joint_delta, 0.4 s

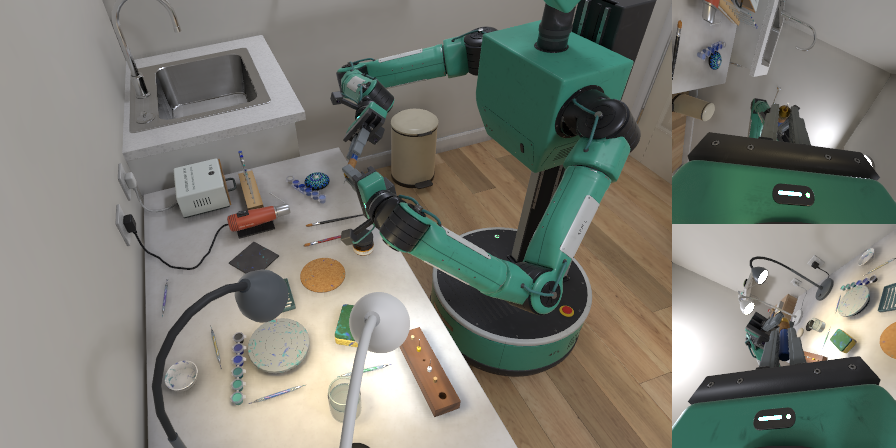R joints 76 28 -68 113 33 -38 -79, 627 87 1089, 61 79 -11, 43 -44 -79, 13. L joints 49 27 -14 90 -70 74 55, 663 147 1080, 12 -99 -4, 19 -2 98, 16. Torso joints 518. Base. Camera 937 931 1697, -21 -71 -67, -93 35 -8

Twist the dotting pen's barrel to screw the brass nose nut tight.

R364426666500557409838487 L499499500501496495502484 B500500500
